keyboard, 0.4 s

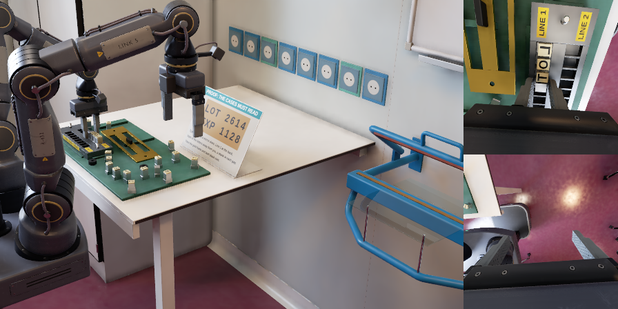R -100 481 1240, 0 100 0, 60 0 -80, 110. L -455 771 1881, 0 100 0, -81 0 -59, 28. Base. Camera 818, 1 41 91, 100 -1 0

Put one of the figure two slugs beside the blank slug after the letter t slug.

L> d5 r39 s10 q3
